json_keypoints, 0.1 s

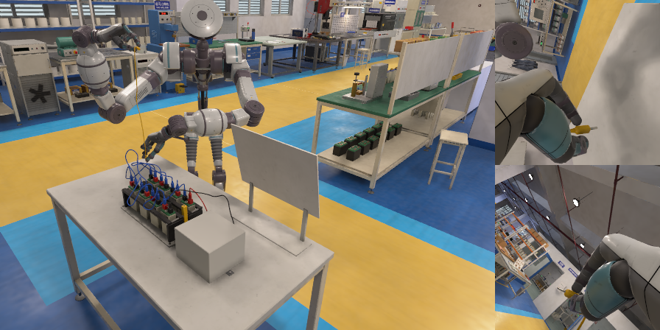R 566 -329 698, 45 73 -52, -7 61 79, 0, tips 21 44 153, 25 71 155, 9 55 79. L 628 -323 158, 31 -55 -78, 83 55 -5, 10, tips 21 -36 153, 23 -77 155, 9 -55 92. Base. Camera 2305 -80 920, -88 15 -44, 16 99 3
{"right": {"points": [511.1, -415.7, 759.7, 566.3, -334.8, 689.7, 564.9, -322.6, 705.5], "thumb": [21.3, 44.2, 153.4], "index": [24.7, 71.2, 154.9], "middle": [8.6, 55.4, 78.5]}, "left": {"points": [590.3, -257.0, 251.4, 640.0, -314.3, 157.2, 615.4, -330.7, 158.8], "thumb": [21.2, -36.1, 152.6], "index": [23.5, -77.2, 154.7], "middle": [9.0, -54.9, 92.2]}, "base": [0.0, 0.0, 0.000]}

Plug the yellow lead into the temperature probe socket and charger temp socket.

{"right": {"points": [511.0, -415.6, 759.8, 566.3, -334.7, 689.8, 564.8, -322.5, 705.6], "thumb": [23.5, 56.6, 149.9], "index": [26.4, 59.5, 151.2], "middle": [8.6, 54.6, 79.1]}, "left": {"points": [590.2, -257.0, 251.4, 638.2, -315.5, 157.4, 617.2, -329.5, 158.7], "thumb": [21.5, -38.3, 152.6], "index": [23.5, -73.3, 154.7], "middle": [8.9, -54.4, 91.5]}}
